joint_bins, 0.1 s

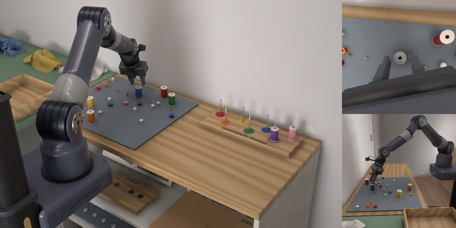R joints -21 63 58 0 34 -1, 694 245 83, 40 15 -90, 37 -93 1, 41. Torso joints 534. Base. Camera -700 -991 1009, 69 52 -51, 59 -80 -3

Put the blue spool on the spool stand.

128 129 128 128 127 128 95 128 128 128 128
